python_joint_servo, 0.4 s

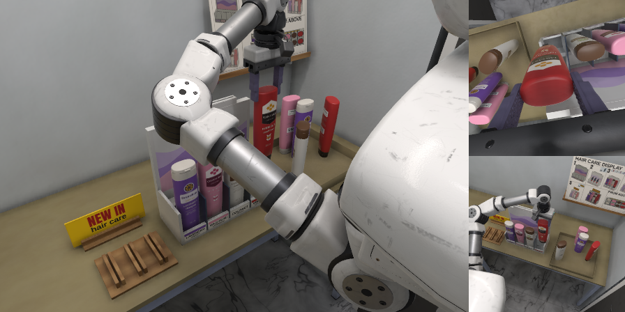R joints -15 111 71 89 68 107 110, 653 -280 357, 0 -1 -100, 20 98 -1, 62. Torso joints 688. Base. Camera 181 352 701, 56 -61 -57, -74 -68 0
arm.servo_j([-0.258, 1.940, 1.247, 1.556, 1.184, 1.868, 1.918])
arm.gripper.move(0.062)
torso.move(0.688)
base.move(0.000, 0.000, 0.000)

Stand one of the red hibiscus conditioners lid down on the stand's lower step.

arm.servo_j([-0.299, 1.933, 1.234, 1.576, 1.184, 1.875, 1.939])
arm.gripper.move(0.056)
